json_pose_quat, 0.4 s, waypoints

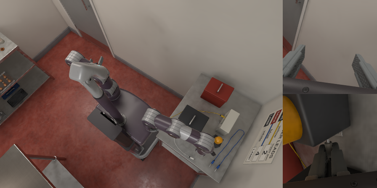R 266 -557 54, 65 -3 -76, -76 0 -65, 12. L 203 488 356, 83 50 -25, 56 -78 28, 94. Base. Camera -132 -384 1451, 26 32 -91, 61 -78 -10
{"right": {"position": [0.266, -0.557, 0.054], "rotation": [0.231, -0.661, 0.667, -0.255], "gripper": 0.012}, "left": {"position": [0.203, 0.488, 0.356], "rotation": [0.077, -0.723, -0.324, -0.606], "gripper": 0.094}, "base": [0.000, 0.000, 0.000]}

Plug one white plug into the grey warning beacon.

{"right": {"position": [0.279, -0.557, 0.045], "rotation": [0.230, -0.659, 0.668, -0.257], "gripper": 0.000}, "left": {"rotation": [0.077, -0.723, -0.324, -0.605]}}
